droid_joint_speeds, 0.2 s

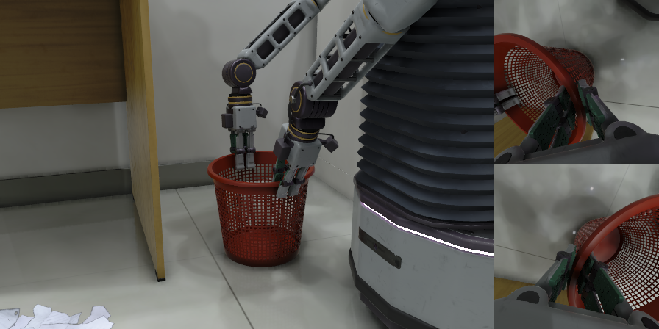R joints 6 61 -44 76 73 -50 -1, 383 -505 205, 0 13 -99, -6 99 13, 15. L joints 52 -15 -123 52 64 -27 98, 358 -271 212, 6 -43 -90, -14 89 -44, 17. Torso joints 17. Camera 760 713 578, -29 -91 -29, -95 31 -1

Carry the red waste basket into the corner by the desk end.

[0.03, -0.06, -0.02, -0.09, 0.01, -0.02, -0.11, 0.77, 0.01, -0.11, -0.17, -0.15, 0.24, 0.10, -0.08, 0.57, -0.001]
